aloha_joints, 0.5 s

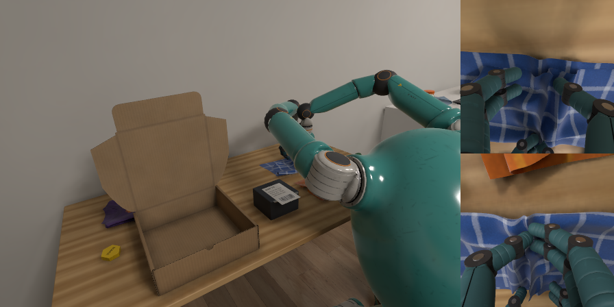R joints 148 33 -114 81 126 -67 -30, 536 27 833, 0 0 -100, -7 100 0, 0, tips 0 -13 144, 12 -2 144, -12 -3 145. L joints 133 31 -99 51 -67 83 -43, 648 29 830, 0 0 -100, 5 -100 0, 37, tips 0 28 145, 12 -27 147, -12 -27 147. Torso joints 323. Base. Camera -398 628 1362, 89 -25 -39, -30 -95 -9
[2.313, 0.547, -1.725, 0.888, -1.167, 1.441, -0.745, 0.30, 0.000, 0.028, 0.145, 0.012, -0.027, 0.147, -0.012, -0.027, 0.147, 2.585, 0.573, -1.997, 1.413, 2.195, -1.162, -0.524, 0.00, 0.000, -0.013, 0.144, 0.012, -0.002, 0.144, -0.012, -0.003, 0.145, 0.323, 0.000, 0.000, 0.000]

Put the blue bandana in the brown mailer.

[2.301, 0.505, -1.721, 0.797, -1.166, 1.458, -0.791, 0.30, 0.000, 0.029, 0.146, 0.012, -0.028, 0.147, -0.012, -0.027, 0.147, 2.585, 0.573, -1.997, 1.413, 2.195, -1.162, -0.524, 0.00, 0.000, 0.009, 0.132, 0.012, -0.017, 0.135, -0.012, -0.022, 0.134, 0.323, 0.000, 0.000, 0.000]
